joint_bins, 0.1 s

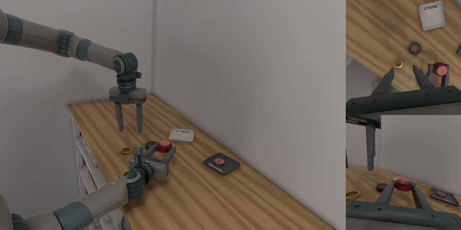R joints 5 -8 -20 83 -102 22 -84, 646 128 885, 74 67 -4, 67 -74 0, 56. L joints 65 47 -81 113 68 -86 -63, 544 238 932, 5 -1 -100, 79 -61 5, 65. Torso joints 830. Base. Camera 255 -688 1433, 41 81 -41, 90 -43 5

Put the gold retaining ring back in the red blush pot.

128 128 128 128 128 128 128 92 123 128 126 124 124 132 127 129 128 128 128 128
